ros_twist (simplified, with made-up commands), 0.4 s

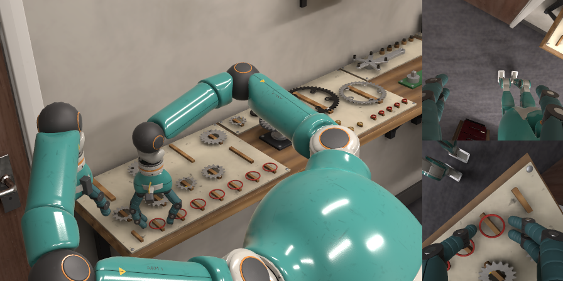R 476 -77 868, 1 1 -100, 85 52 1, 46, tips 0 -32 146, 12 31 147, -12 31 147. L 399 252 1105, 0 0 -100, 0 -100 0, 126, tips 0 75 145, 12 -74 147, -12 -74 147. Base. Camera -331 964 1913, 44 -72 -53, -87 -50 -5

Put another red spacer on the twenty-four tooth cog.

right_twist: {linear: {x: 0.001, y: 0.000, z: -0.013}, angular: {x: 0.00, y: 0.00, z: 0.00}}
right_gripper: {position: 0.039}
right_thumb: {thumb_x: 0.000, thumb_y: 0.011, thumb_z: -0.001}
right_index: {index_x: 0.000, index_y: -0.012, index_z: 0.000}
right_middle: {middle_x: 0.000, middle_y: -0.012, middle_z: 0.000}
left_twist: {linear: {x: 0.000, y: 0.000, z: 0.000}, angular: {x: 0.00, y: 0.00, z: 0.00}}
left_gripper: {position: 0.126}
left_thumb: {thumb_x: 0.000, thumb_y: 0.000, thumb_z: 0.000}
left_index: {index_x: 0.000, index_y: 0.000, index_z: 0.000}
left_middle: {middle_x: 0.000, middle_y: 0.000, middle_z: 0.000}
cmd_vel: {linear: {x: 0.000, y: 0.000}, angular: {z: 0.000}}
